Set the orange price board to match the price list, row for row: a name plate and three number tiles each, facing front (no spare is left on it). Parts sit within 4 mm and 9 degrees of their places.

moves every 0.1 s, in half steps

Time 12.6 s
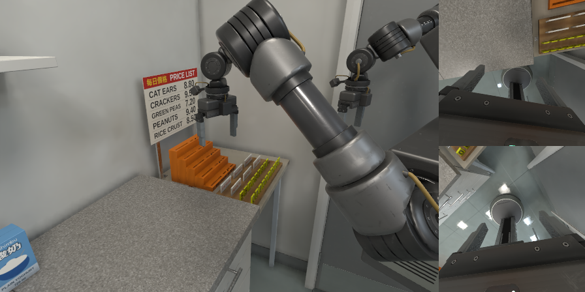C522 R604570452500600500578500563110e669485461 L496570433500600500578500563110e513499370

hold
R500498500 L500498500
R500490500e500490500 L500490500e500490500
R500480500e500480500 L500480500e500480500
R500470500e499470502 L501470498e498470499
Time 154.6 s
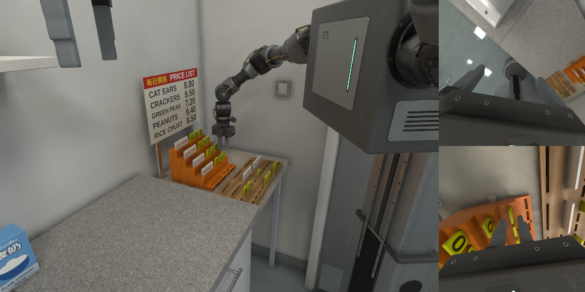C522 R502630557500600500589500454024e548520554 L456505341500600500497500600110e516435316

R577480498
R596498496
R606512498
R606522498
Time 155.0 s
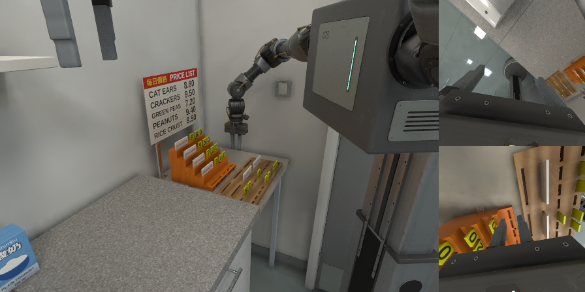C522 R517628556500600500589500454024e561513558 L456505341500600500497500600110e516435316

R602530496
R599538496
R582544495
R562548497
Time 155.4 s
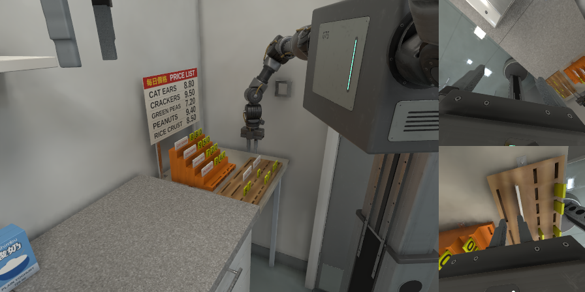C522 R538635555500600500589500454024e568511559 L456505341500600500497500600110e516435316

R537552499
R516556499
R503550500
R499536499
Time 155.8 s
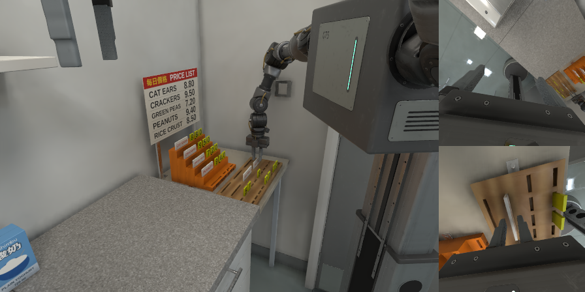C522 R544647554500600500589500454024e564518557 L456505341500600500497500600110e516435316

R500520500
hold
R501502499
hold
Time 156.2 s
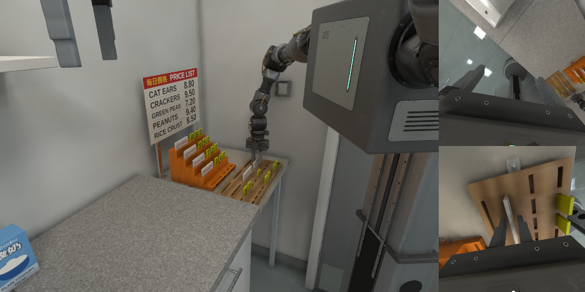C522 R544650554500600500589500454024e563520557 L456505341500600500497500600110e516435316

hold
hold
R500498500500500500476
R500498500
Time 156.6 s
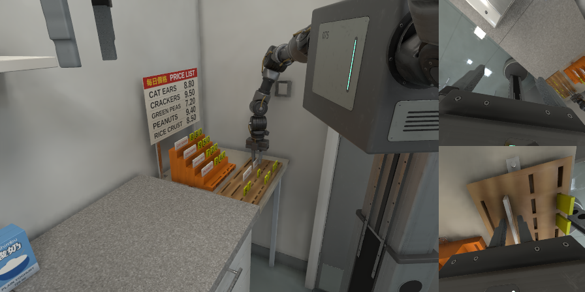C522 R544650554500600500589500454024e563520557 L456505341500600500497500600110e516435316

hold
hold
hold
hold
R500498500
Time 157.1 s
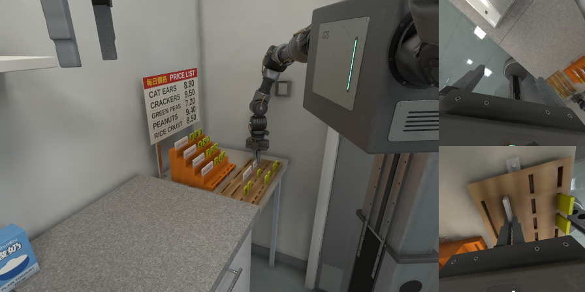C522 R544650554500600500589500454005e563520557 L456505341500600500497500600110e516435316

R500484500
R499468499
R497454497
R490448493
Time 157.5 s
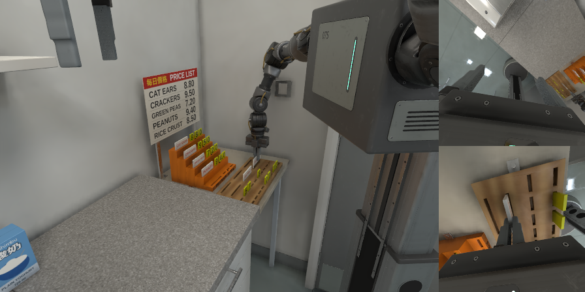C522 R544644554500600500589500454005e566516558 L456505341500600500497500600110e516435316

R467450473
R444454454
R425464439
R417472433
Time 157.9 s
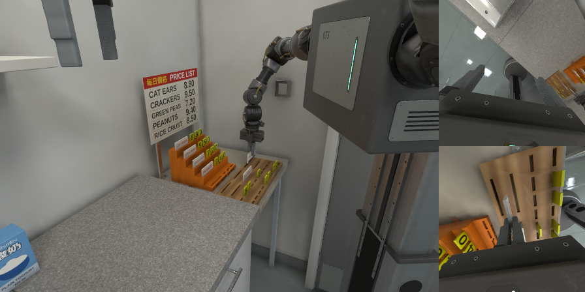C522 R534635547500600500589500454005e565512558 L456505341500600500497500600110e516435316

R414482430
R414486430e438528483
R415490431
R412494431
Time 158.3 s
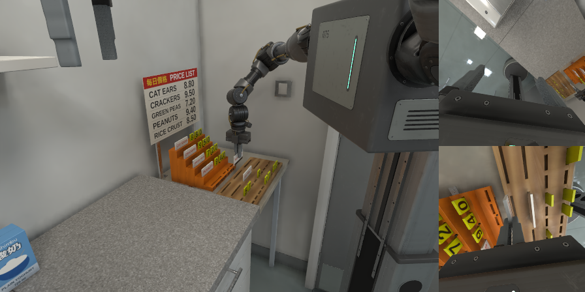C522 R516632533500600500589500454005e554518555 L456505341500600500497500600110e515434316

R415504431
R415508431
R419518436501500501500
R430530442
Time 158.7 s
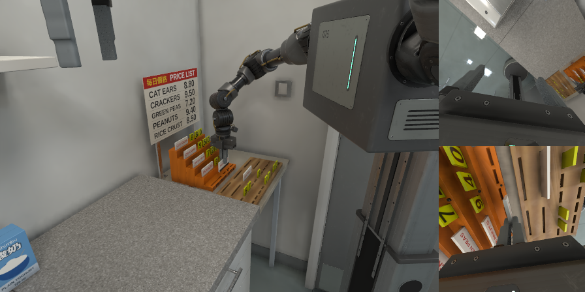C522 R498633519500600500589500454005e538527548 L456505341500600500497500600110e515434316

R452542460
R474548478
R490542493
R499528499
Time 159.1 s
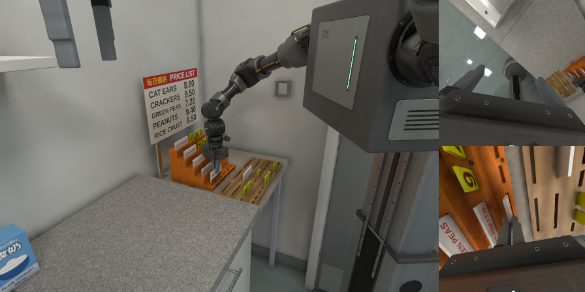C522 R491642514500600500589500454005e530534541 L456505340500600500497500600110e515434316

R501514501
hold
hold
hold
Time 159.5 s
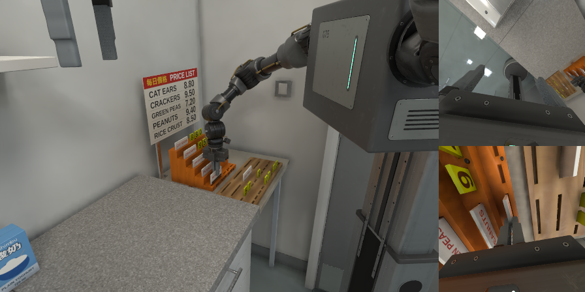C522 R491644514499600500589501454005e530535541 L456505341500600500497500600110e515434316

R501504499
R500510500
R500516500
R500518500
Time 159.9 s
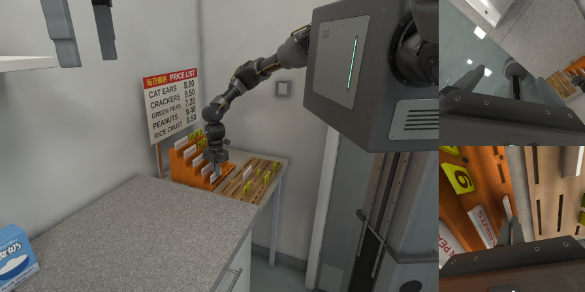C522 R491646514499600500589501454005e530536540 L456505341500600500497500600110e515434316

R501516499
R501512499
R500508500
hold
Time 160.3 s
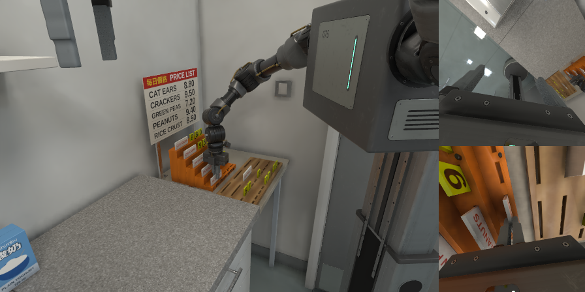C522 R491649514499600500589501454005e530538539 L456505341500600500497500600110e515434316

hold
hold
R500500500500500500519
hold
hold
